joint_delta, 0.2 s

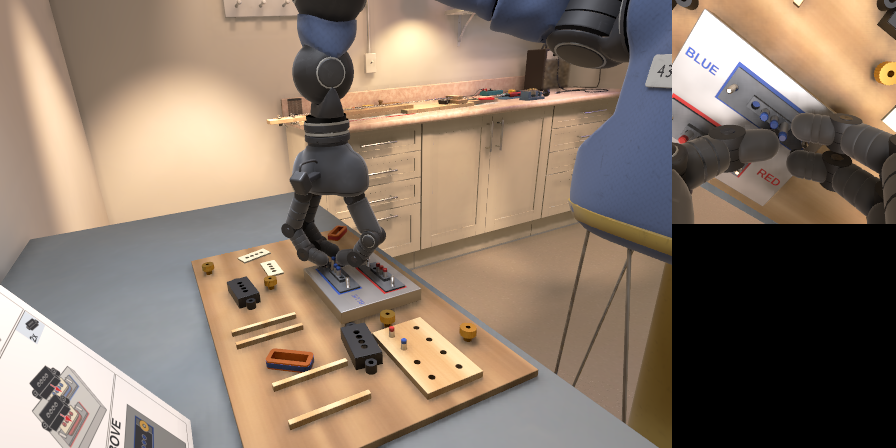R joints 121 40 -124 132 -66 9 -132, 574 -199 46, 0 0 -100, 63 -78 1, 6, tips 0 -15 158, 15 15 160, -15 13 159. Torso joints 608. Camera 749 333 319, -30 -89 -36, -94 34 -6

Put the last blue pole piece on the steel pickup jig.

R500500500500500501500501t500500500i500500500m500501501
